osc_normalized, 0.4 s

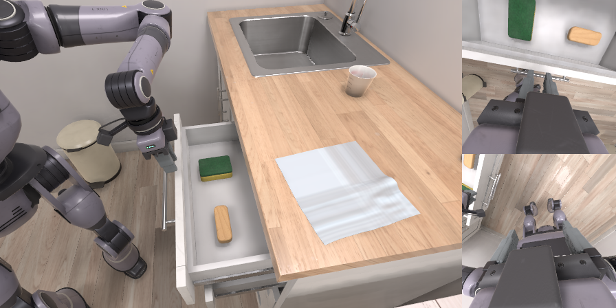R 279 11 1188, 0 0 -100, 0 -100 0, 94. L 363 321 903, 12 11 -99, 72 -70 1, 23. Camera 711 96 1357, -40 54 -74, 81 58 -1

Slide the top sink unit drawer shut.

[0.000, 0.000, 0.000, 0.000, 0.000, 0.000, -1.00, -0.157, -0.328, -0.381, 0.102, -0.096, 0.000, 1.00]
